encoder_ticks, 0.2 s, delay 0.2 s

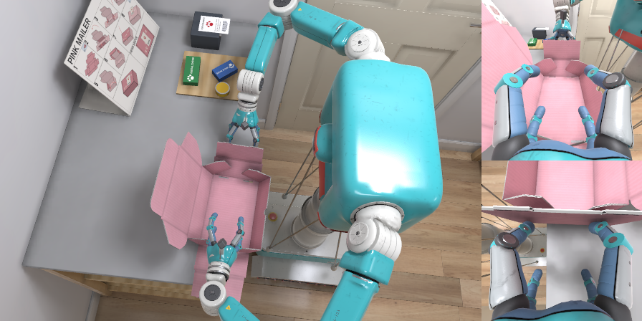R joints 59 54 -69 121 -100 51 -59, 363 -75 928, 2 58 -81, 70 -59 -41, 104, tips 0 -59 123, 59 0 123, 0 58 123, -58 0 123. L joints 33 76 -51 105 -24 55 -143, 381 225 996, -5 -96 -28, -71 -16 69, 88, tips 0 51 123, 50 0 124, 0 -50 124, -50 0 124. Torso joints 481. Base. Camera 365 531 2115, 0 -42 -91, -99 -10 5
2718,2659,1260,3429,906,2631,1378,104,0,-59,123,59,0,123,0,58,123,-58,0,123,2429,2908,1472,3239,1779,2676,426,88,0,51,123,50,0,124,0,-50,124,-50,0,124,481,0,0,2048

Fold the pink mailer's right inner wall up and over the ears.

2719,2660,1260,3429,906,2631,1378,104,0,-59,123,59,0,123,0,59,123,-58,0,123,2416,2887,1466,3218,1767,2680,408,103,0,58,123,57,0,123,0,-57,123,-57,0,123,481,0,0,2048
